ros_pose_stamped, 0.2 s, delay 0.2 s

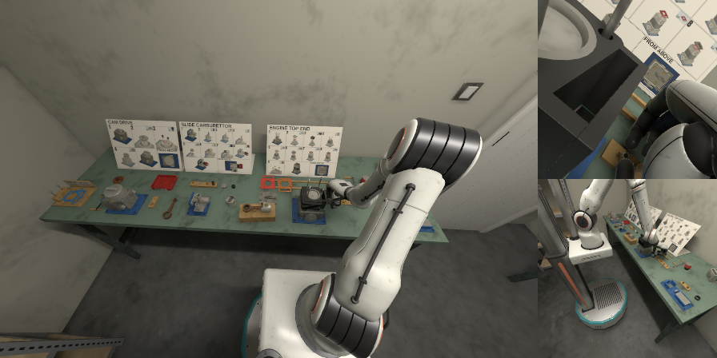R 583 -144 813, 5 1 -100, 99 12 5, 4, tips 25 48 154, 25 85 156, 9 62 104, -14 57 93, -30 55 83. Base. Head 3 49. Camera 19 160 1634, 65 3 -76, 5 -100 0
pose: {position: {x: 0.5828, y: -0.1436, z: 0.8134}, orientation: {x: 0.662, y: 0.749, z: 0.020, w: 0.015}}
gripper: {position: 0.0042}
thumb: {thumb_x: 0.0246, thumb_y: 0.0480, thumb_z: 0.1540}
index: {index_x: 0.0254, index_y: 0.0854, index_z: 0.1560}
middle: {middle_x: 0.0091, middle_y: 0.0616, middle_z: 0.1035}
ring: {ring_x: -0.0143, ring_y: 0.0569, ring_z: 0.0925}
little: {little_x: -0.0303, little_y: 0.0554, little_z: 0.0833}
base: {forward: 0.0000, left: 0.0000, turn_left: 0.000}
head: {pan: 0.053, tilt: 0.862}

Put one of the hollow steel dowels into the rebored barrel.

pose: {position: {x: 0.5828, y: -0.1431, z: 0.8039}, orientation: {x: 0.662, y: 0.749, z: 0.020, w: 0.017}}
gripper: {position: 0.0051}
thumb: {thumb_x: 0.0246, thumb_y: 0.0487, thumb_z: 0.1547}
index: {index_x: 0.0255, index_y: 0.0847, index_z: 0.1566}
middle: {middle_x: 0.0090, middle_y: 0.0616, middle_z: 0.1053}
ring: {ring_x: -0.0141, ring_y: 0.0571, ring_z: 0.0934}
little: {little_x: -0.0302, little_y: 0.0554, little_z: 0.0848}
base: {forward: 0.0001, left: 0.0000, turn_left: 0.000}
